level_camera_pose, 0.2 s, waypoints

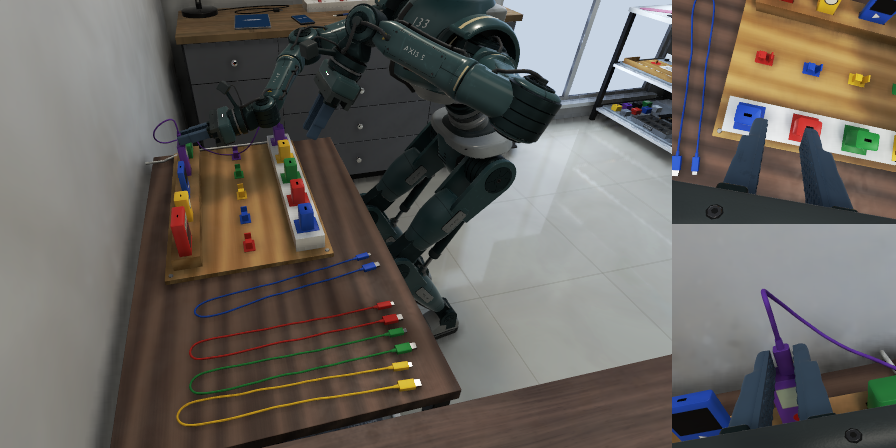R -367 490 958, -95 20 -24, -24 0 97, 16. L -47 381 782, -49 87 -13, -24 1 97, 28. Base. Camera 614, 0 62 79, 100 0 0
R408623489405520476476500597016 L488595446451587487476501597028 B500500500

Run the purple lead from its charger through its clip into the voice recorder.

R408623489405521476476500597027 L488595446451586488476500597028
